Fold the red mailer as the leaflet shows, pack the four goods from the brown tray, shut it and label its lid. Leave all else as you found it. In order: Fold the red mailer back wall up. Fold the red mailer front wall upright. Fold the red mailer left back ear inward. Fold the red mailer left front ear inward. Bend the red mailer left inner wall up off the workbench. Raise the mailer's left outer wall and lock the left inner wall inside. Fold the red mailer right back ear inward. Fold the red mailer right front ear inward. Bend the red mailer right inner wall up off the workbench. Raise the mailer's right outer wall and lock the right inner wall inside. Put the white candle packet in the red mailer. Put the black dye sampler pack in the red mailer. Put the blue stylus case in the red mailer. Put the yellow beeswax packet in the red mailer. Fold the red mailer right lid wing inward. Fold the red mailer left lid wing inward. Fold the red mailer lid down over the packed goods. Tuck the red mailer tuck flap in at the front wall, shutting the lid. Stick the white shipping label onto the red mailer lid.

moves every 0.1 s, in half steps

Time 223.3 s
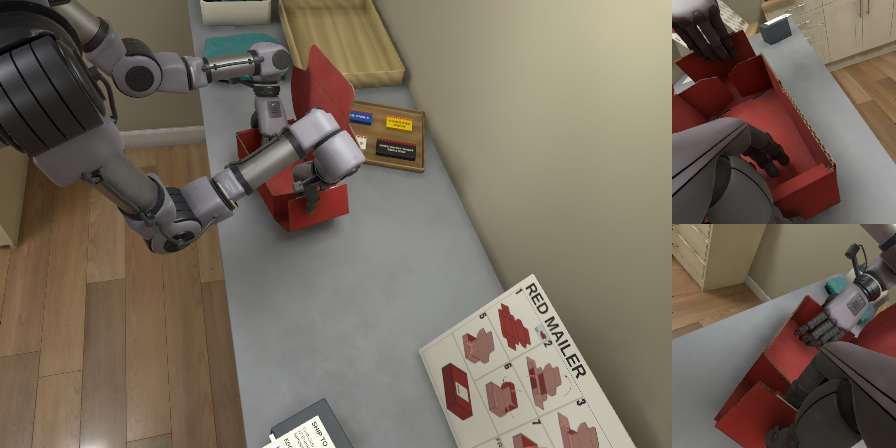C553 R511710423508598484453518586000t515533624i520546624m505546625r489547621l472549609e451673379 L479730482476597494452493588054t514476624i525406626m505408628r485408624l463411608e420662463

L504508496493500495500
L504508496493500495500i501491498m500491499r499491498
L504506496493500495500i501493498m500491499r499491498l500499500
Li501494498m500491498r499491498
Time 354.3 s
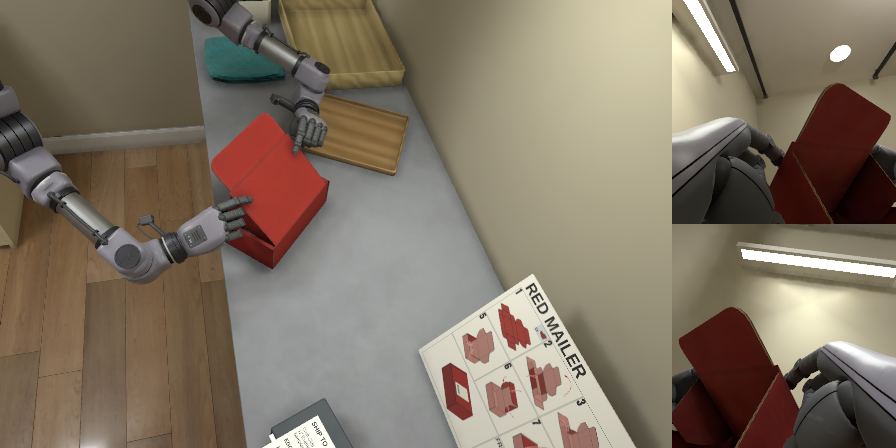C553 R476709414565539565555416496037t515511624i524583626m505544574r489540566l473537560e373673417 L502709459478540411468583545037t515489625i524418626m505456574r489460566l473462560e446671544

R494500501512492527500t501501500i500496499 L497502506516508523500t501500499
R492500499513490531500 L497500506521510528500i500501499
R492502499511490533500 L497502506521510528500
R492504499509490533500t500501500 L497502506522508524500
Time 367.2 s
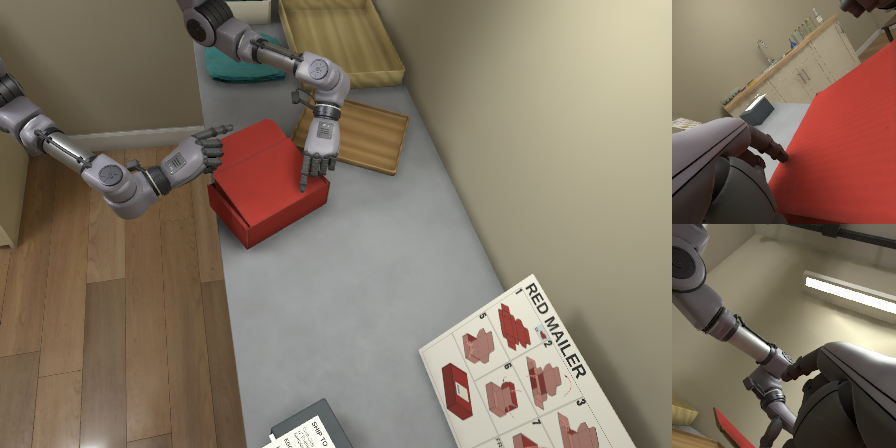C553 R461702449570545556540411521068t515491623i526605624m505544574r489540566l473537560e351677449 L513720453497596474513526596064t518508624i525402626m505456574r489460566l473462560e448669520

R450490498500512500500t500497500 L506512501506514499500t497504500
R452480500500514500500 L506510501506514499500
R458470500500514500500 L508510503504514500500
R472452500500514500500 L510510503504516500500
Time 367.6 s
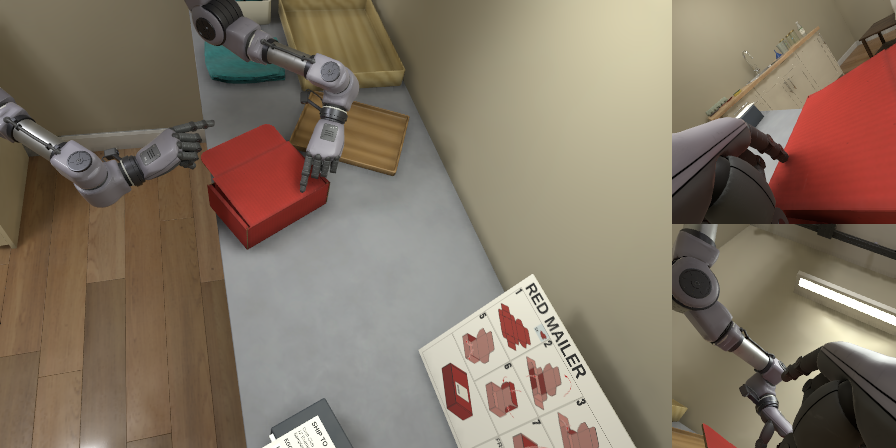C553 R450698448575545548543411517071t515488623i526605624m505544574r489540566l473537560e337674453 L515720453494597475523526594068t515512623i525401626m505456574r489460566l473462560e454665518

R492436501500514500500 L512508503504518500500
R500430498502510500500 L510508503506516499500
R502436496502508498500 L508508505506512499500
R500460496 L506508503504506500500
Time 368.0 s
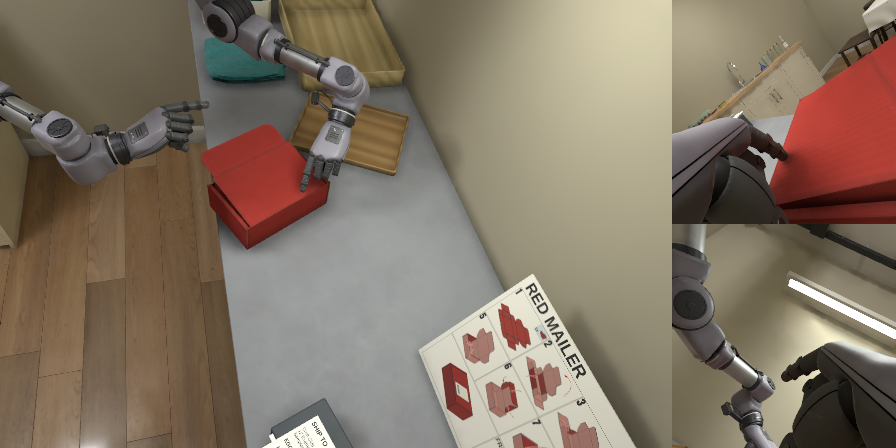C553 R449684448579545542544411513071t515488623i526605624m505544574r489540566l473537560e333671460 L516720452491597476535526590069t515512623i525400626m505456574r489460566l473462560e461660515

R500486500
R500500502500500500500
hold
hold
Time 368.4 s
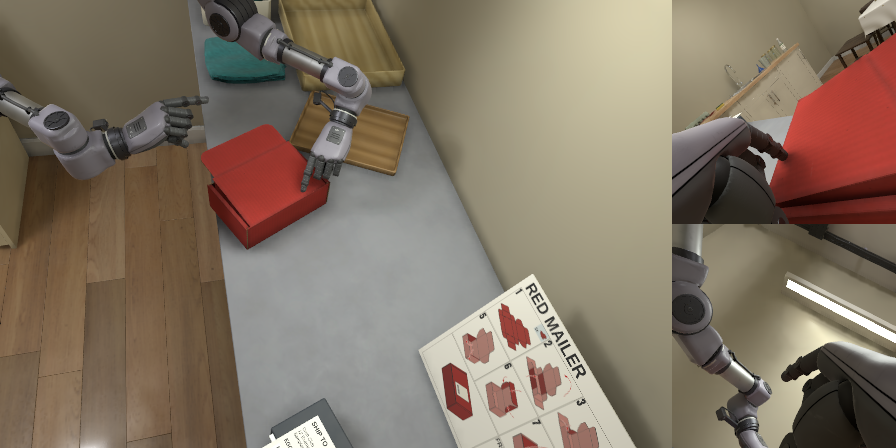C553 R449682448579545542543411513071t515488623i526605624m505544574r489540566l473537560e333671461 L517720453490597476535526590069t515512623i525399626m505456574r489460566l473462560e462660514

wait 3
R500500500
R500500498 B499501499
R500500496 L500506502 B499502499
R502502496500498500500 L500506502 B498504498
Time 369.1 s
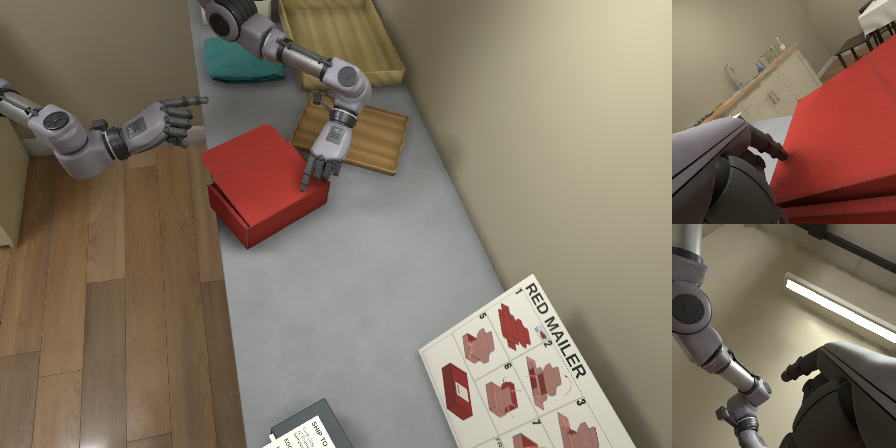C553 R449682447579545542543411513071t515488623i526605624m505544574r489540566l473537560e332671461 L517720453490597476536526590069t515512623i525399626m505456574r489460566l473462560e462660515

R501500494 L502508500 B498505497
R501500492500498500500 L504508500504496500500 B497506496
R503500490 L504506498 B497507495
R503500488500498500500 L504506496502496498500 B496508495
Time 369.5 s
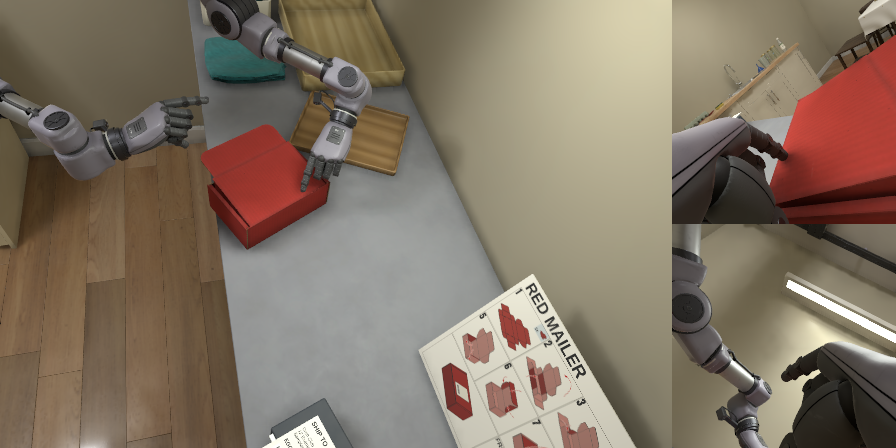C553 R450682447579545542543411513071t515488623i526605624m505544574r489540566l473537560e332672460 L517720453490597477535525590069t515512623i525399626m505456574r489460566l473462560e462659516

R503502488 L504508496 B495509494
R503502486500498500500 L501508494504496500500 B495510494
R503500484500496500500 L503506494504496500500 B495511493
R502500482 L503508492 B494511493
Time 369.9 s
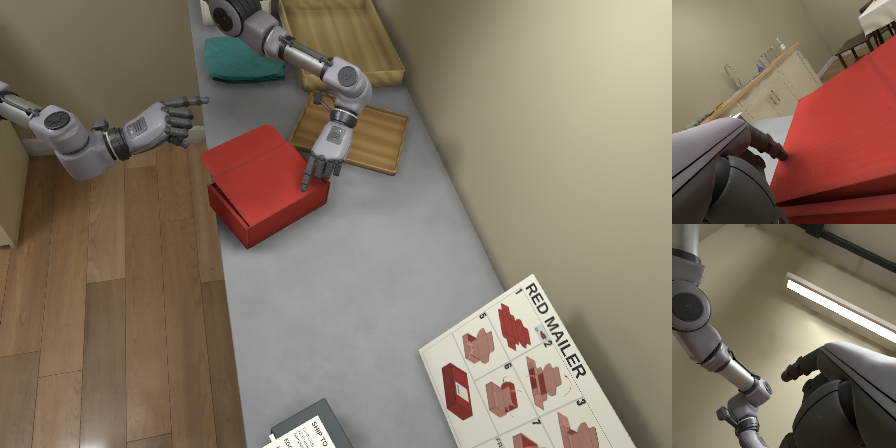C553 R450682447579545542543411513071t515488623i526605624m505544574r489540566l473537560e332673460 L517720453490597476536526590069t515512623i525400626m505456574r489460566l473462560e463658517

R502500482500498500500 L503508492504496498500 B494512492
R504500480500496500500 L503506492504494498500 B494513492
R506500477500496500500 L503508490 B493514491
R504500480500496500500 L503508490502496500500 B493514491
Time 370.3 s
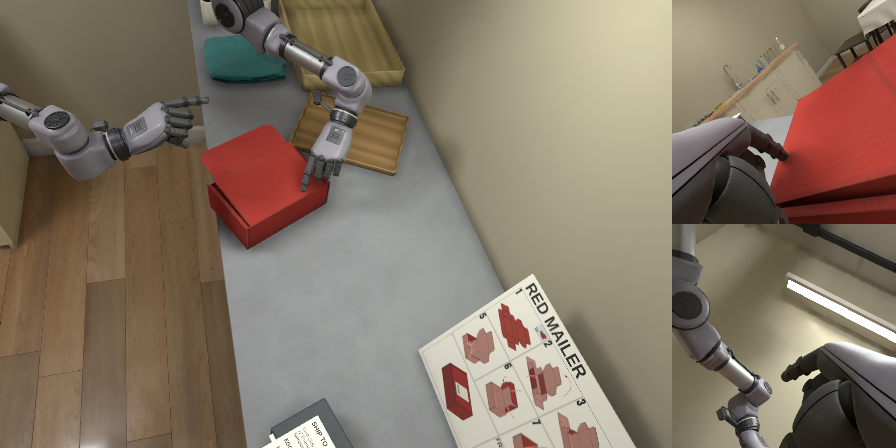C553 R450682447579545542543411513071t515488623i526605624m505544574r489540566l473537560e332674460 L517720452491597476536525590069t515512623i525400626m505456574r489460566l473462560e465657520

R504500480 L503508492502494500500 B493514491
R504500478500498500500 L505508490504494500500 B493514491
R504502476500496500500 L505508490504494500500 B493515490
R504502478500496500500 L505506490 B493515490
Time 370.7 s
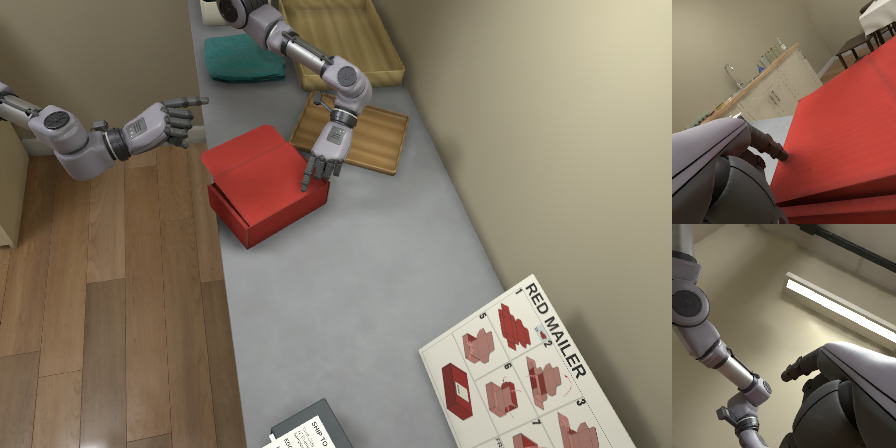C553 R450682447579545542543411513071t515488623i526605624m505544574r489540566l473537560e332674460 L517720453490597476535526590069t515512623i525400626m505456574r489460566l473462560e467656522

R504500478500496500500 L503506488504496498500 B492515490
R504500478500496500500 L503508488504494498500 B492515490
R504500478500496500500 L503508490 B493515491
R504500476 L505508490502496500500 B493515491
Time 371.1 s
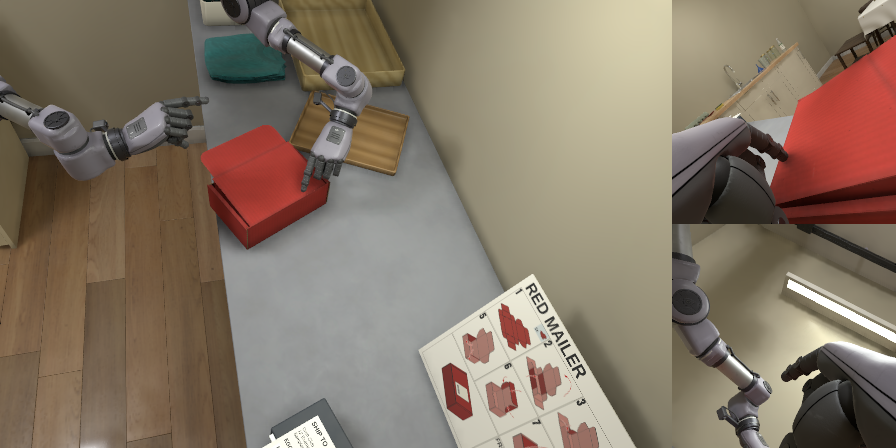C553 R450682447579545542543411513071t515488623i526605624m505544574r489540566l473537560e333674462 L517720452491597476536526590069t515512623i525400626m505456574r489460566l473462560e468654525

R504500478500496500500 L505508490504494500500 B493514491
R504502480 L503508492 B493513491
R504500480500498500500 L503508492504496498500 B494513492
R504500482500496500500 L503508492502496498500 B494513492
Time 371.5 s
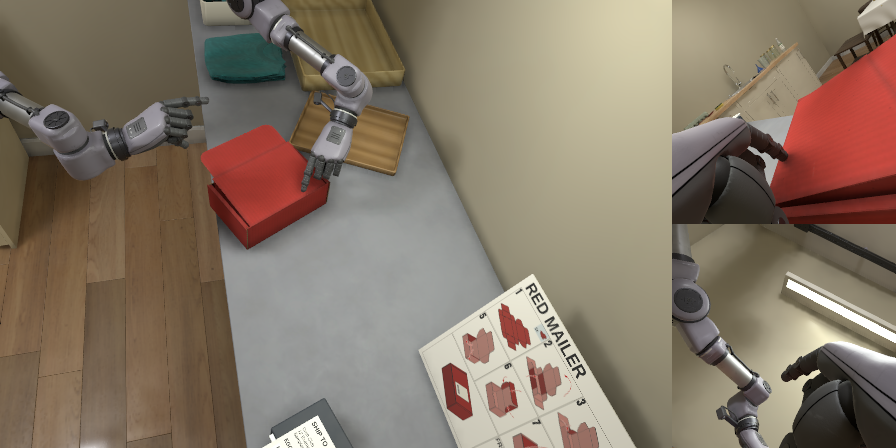C553 R450682447579545542544411513071t515488623i526605624m505544574r489540566l473537560e334673464 L517720453491597476536525590069t515512623i525400626m505456574r489460566l473462560e471652527

R504500482 L503508492502494500500 B494512492
R503500484500498500500 L503508492 B494511493
R501502486500498500500 L501508494504496500500 B495510494
R503500486500498500500 L504506496 B496509494
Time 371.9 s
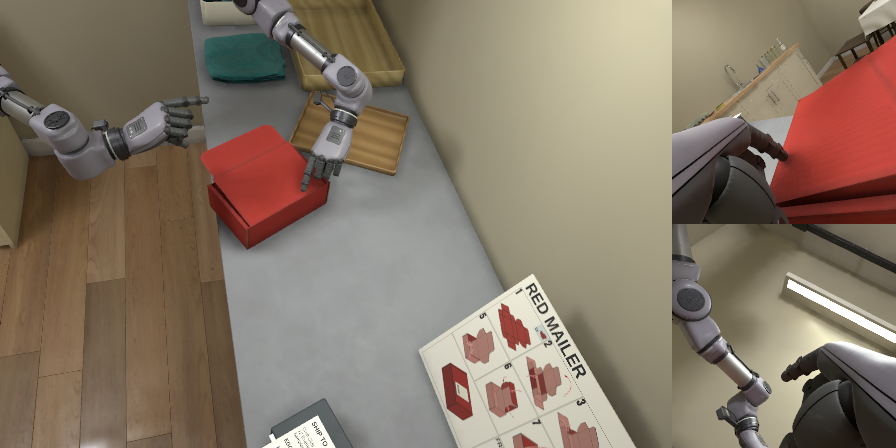C553 R450682447579545541543411513071t515488623i526605624m505544574r489540566l473537560e336673466 L517720453490597476536526590069t515512623i525400626m505456574r489460566l473462560e473651528

R503500488 L504508496504496498500 B496508495
R501500490500498500500 L502508496 B496507495
R501500492 L502508500 B497506496
R501500492500498500500 L502508500 B498505497
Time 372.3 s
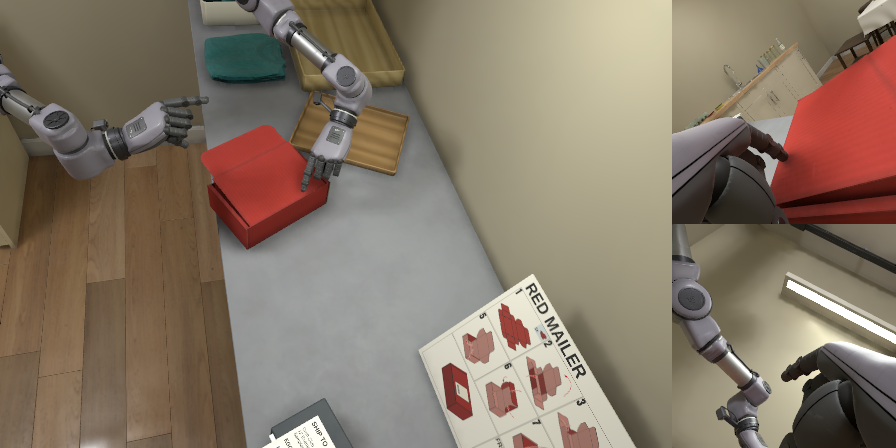C553 R450682447579545541543411513071t515488623i526605624m505544574r489540566l473537560e337673468 L517720452491597476536525590069t515512623i525400626m505456574r489460566l473462560e474649529

R502502496 L502508502 B498503498
L500508502
B499501499
R500500500 L500508504504498500500
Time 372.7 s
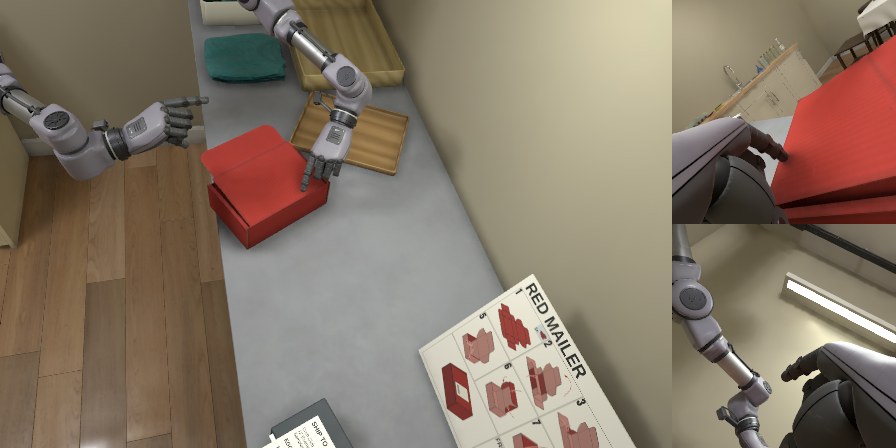C553 R450682447579545541543411513071t515488623i526605624m505544574r489540566l473537560e337673468 L517720452491597476536525590069t515512623i525401626m505456574r489460566l473462560e474649529

hold
hold
L500500500500500500500
hold
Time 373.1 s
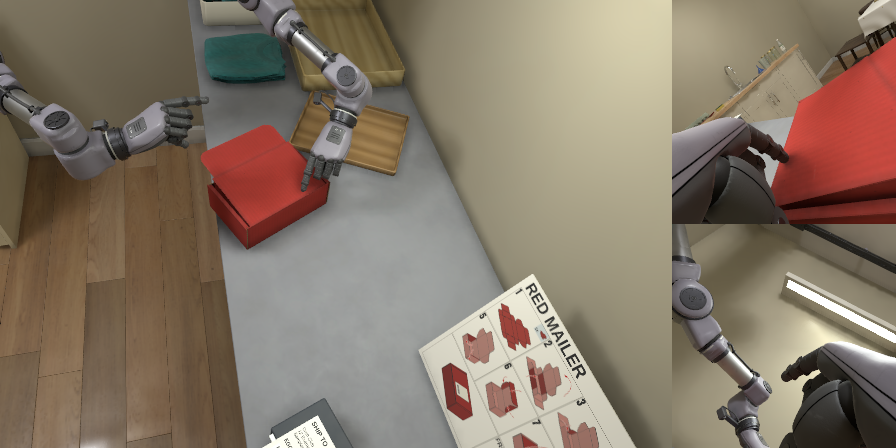C553 R450682447579545541543411513071t515488623i526605624m505544574r489540566l473537560e337673468 L517720452490596476536526590068t515512623i525403627m505456574r489460566l473462560e474649529

L500502502
hold
hold
Li499506501
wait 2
R524510522500506500500 L501508506i499505501
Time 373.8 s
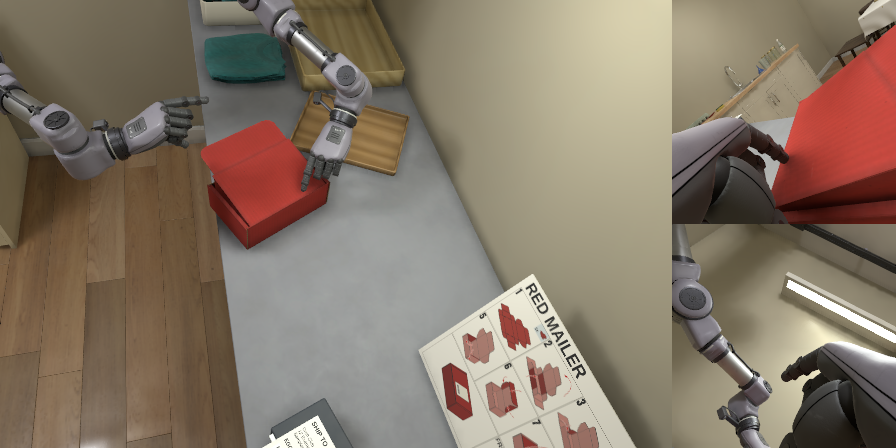C553 R450682447579545541543411513071t515488623i526605624m505544574r489540566l473537560e337673468 L517720452490597476536526590067t515512623i525403627m505456574r489460566l473462560e474649529

R550520542500510500500 L501512506
R559526551500512500500 L501514510504498500500
R554530547500512502500 L497516508
R550532548500508502500 L497516506
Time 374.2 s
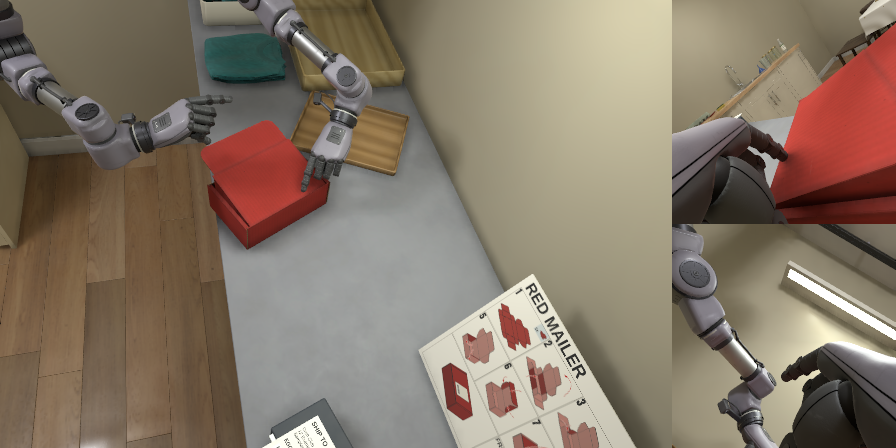C553 R461687457582545535544411509071t515488623i526605624m505544574r489540566l473537560e349677484 L517720452490596476535526590069t515512623i525400626m505456574r489460566l473462560e474649530

R546532546500504500500 L497516506
R542532541 L496514504506500497500i499509502
R533534537
R523536528 L496516504
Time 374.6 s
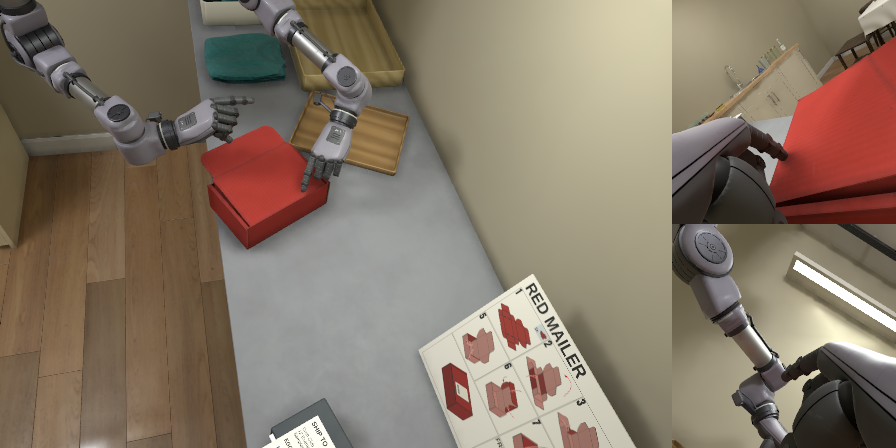C553 R470693465583544533544411508071t515488623i526605624m505544574r489540566l473537560e359677493 L517721453491597476536526590069t515512623i525399626m505456574r489460566l473462560e474649530

R512538521 Li499510502
R505538512
R501540506
R498540504
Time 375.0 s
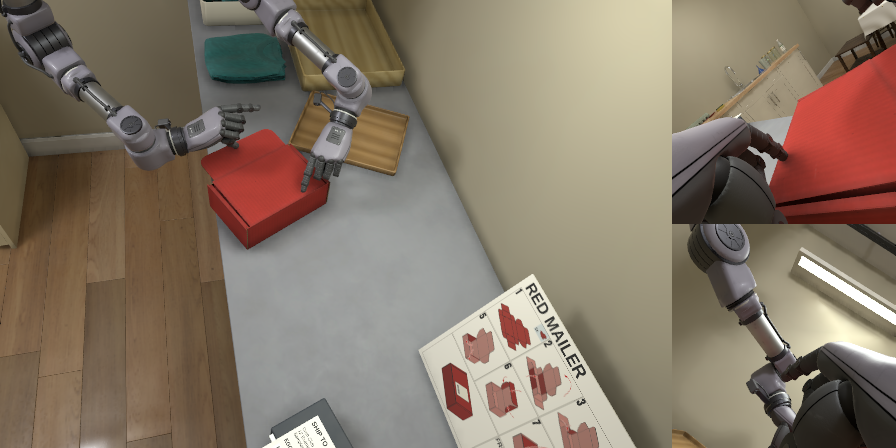C553 R473702469583545533544411508071t515488623i526605624m505544574r489540566l473537560e362677493 L517721452490596475536526590069t515512623i525400626m505456574r489460566l473462560e475648529

R500540502 L497514506
R504538496
R505538492
R511532489t499497499
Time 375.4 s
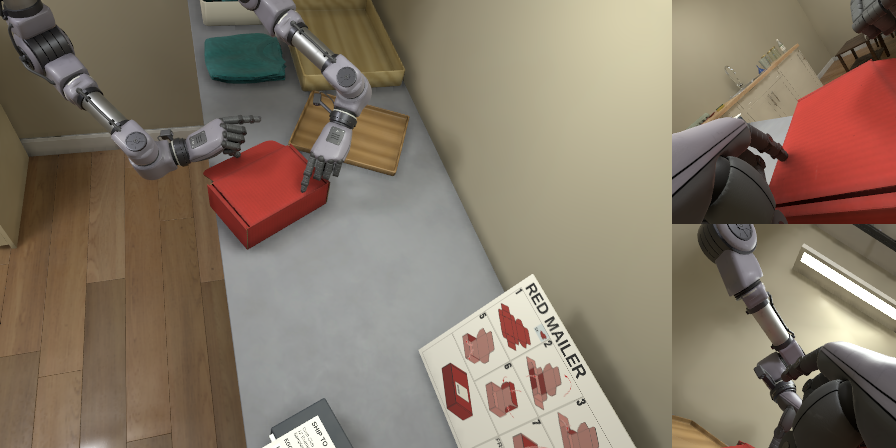C553 R474710468583545533545411509068t516491624i526605624m505544574r489540566l473537560e365677489 L517721452491596475536526590069t515512623i525400626m505456574r489460566l473462560e474648530

R513524489t499495498
R504508498t498494498
R491494511
R484486520t496494498
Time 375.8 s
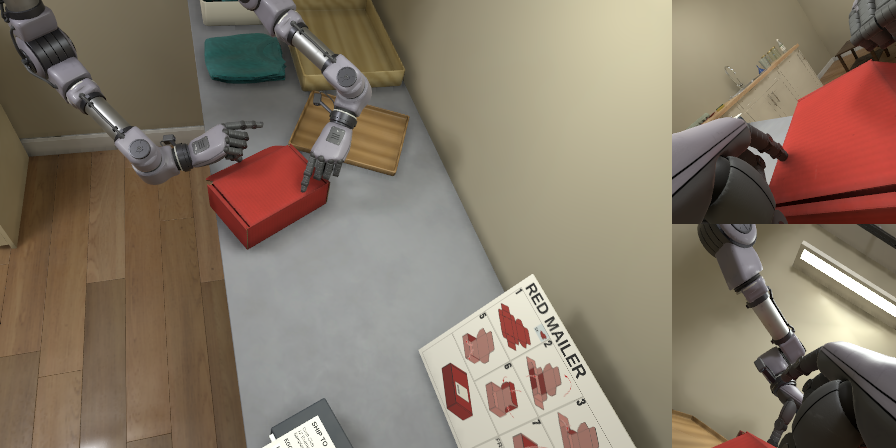C553 R475713467583545533545411508068t517491624i526605624m505544574r489540566l473537560e366677488 L517721452490596475536526590069t515512623i525400626m505456574r489460566l473462560e474649530

R480482524t496493497 L498512504
R480478528
R482474528
R482474526t500500501
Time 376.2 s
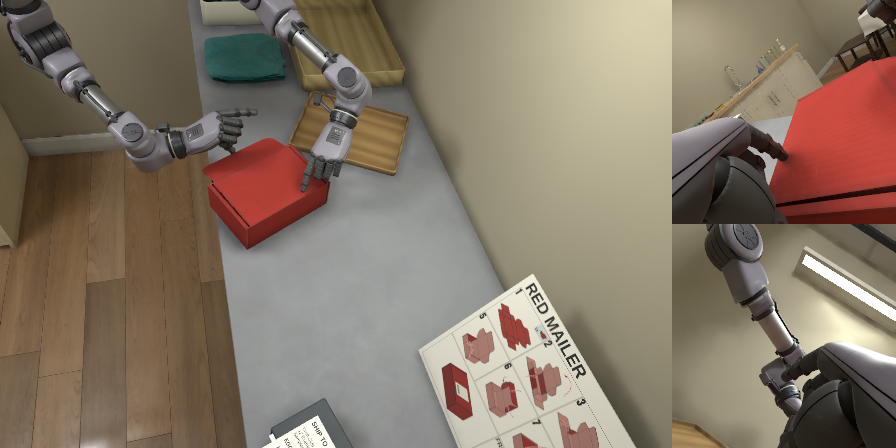C553 R471708473583545533545411509076t513484621i526605624m505544574r489540566l473537560e361677495 L517721452490597476536526590069t515512623i525400626m505456574r489460566l473462560e475648529

R484476523t502503501 L498510504
R491486517t502504502
R497494506
hold
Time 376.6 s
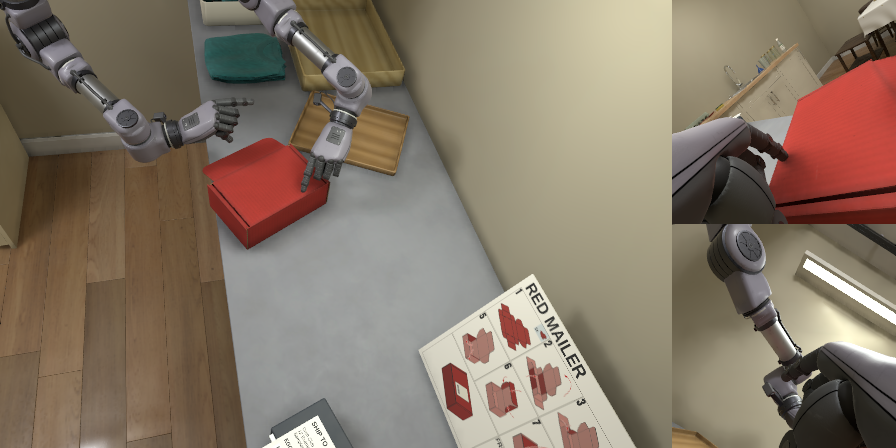C553 R469704476583545533545411509071t515488623i526605624m505544574r489540566l473537560e358677500 L517721452491597476536526590069t515512623i525400626m505456574r489460566l473462560e475648529

hold
hold
hold
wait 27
R500524502 L498514504
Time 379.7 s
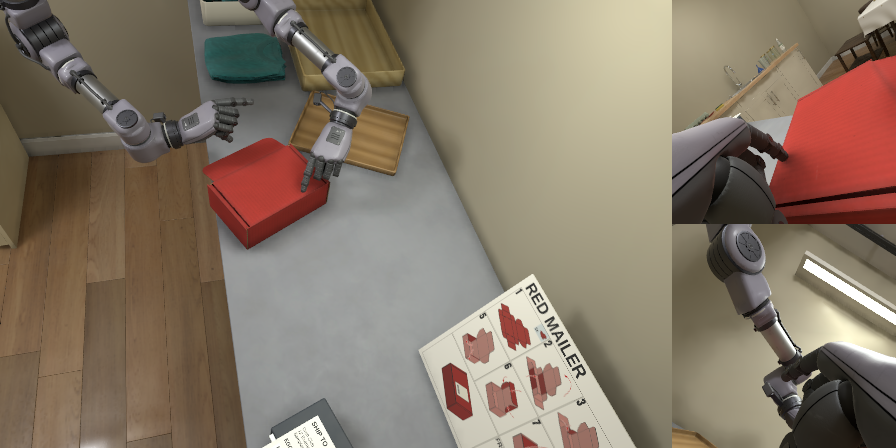C553 R469704476583545533545411509071t515488623i526605624m505544574r489540566l473537560e358677500 L517721452491597476536526590069t515512623i525400626m505456574r489460566l473462560e474648529

R500544500
R504538496 L499514506
R507524491 L499516506
R511508489
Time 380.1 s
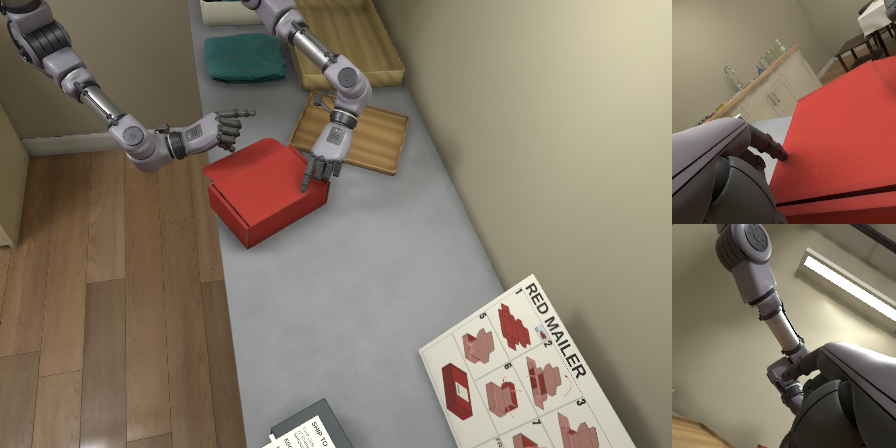C553 R470712475583545533544411508071t515488623i526605624m505544574r489540566l473537560e361677495 L517721452490596475536526589069t515512623i525400626m505456574r489460566l473462560e475648529

R511496487 L498514504
R509484487 L498512504
R509476487 L498510504
R513476485t497501500 L498510504
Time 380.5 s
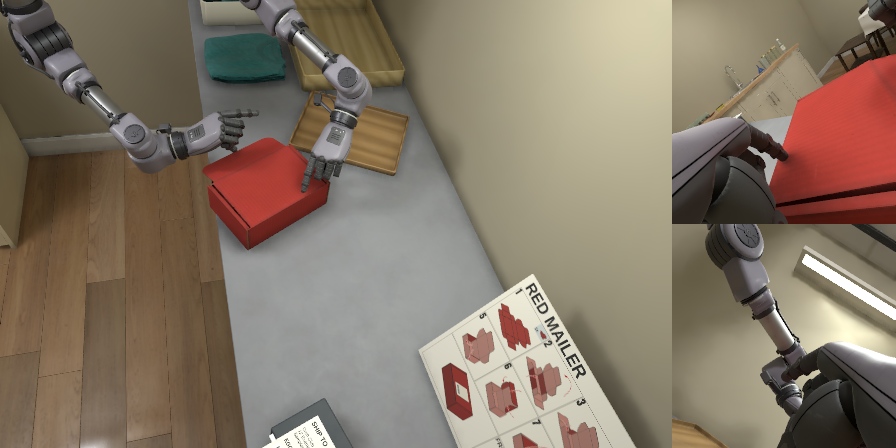C553 R472709472583545534545411508073t518486623i526605624m505544574r489540566l473537560e362677494 L517721452491597476536526590069t515512623i525400626m505456574r489460566l473462560e475648529

R517480482 L498508504
R520480480t495505501
R522482478t494508502 L497508506504500500500
R522486476498502496500t492510503 L497508506
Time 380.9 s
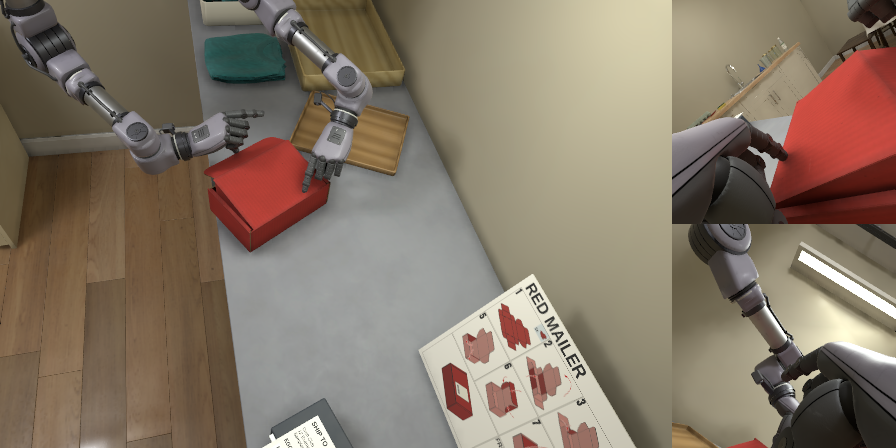C553 R476705468583545534546411507079t520480620i526605624m505544574r489540566l473537560e365677492 L517720452491597476535526590069t515512623i525400626m505456574r489460566l473462560e475648529

R520486474497504494500t491512504 L497510506
R520486474497508488500t491513504
R518488474497514484500t491513504 L495512507
R514490477496518482500t493513503
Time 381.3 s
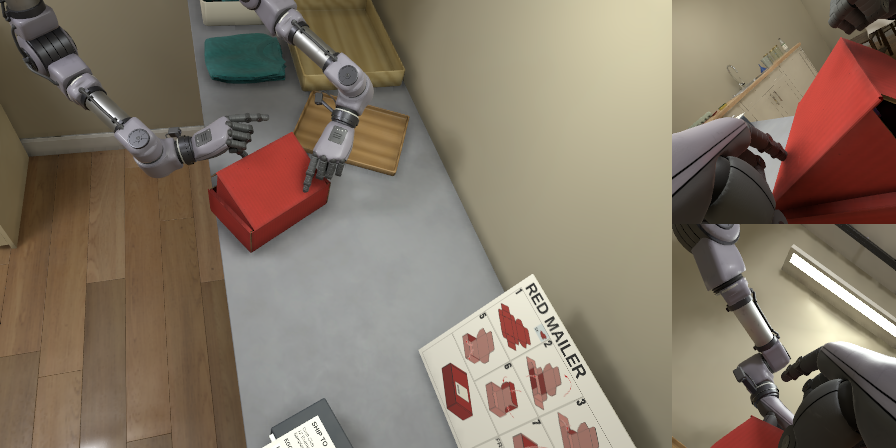C553 R479703462588540526540408505072t514488622i526605624m505544574r489540566l473537560e366677488 L518719451491596475535526590069t515512623i525399626m505456574r489460566l473462560e475648529

R512490477496518480500 L493514509
R512490477496520478500t496506501 L493514509
R512490477498522478500t497501500 L493514509
R512490479499516484500t497497498
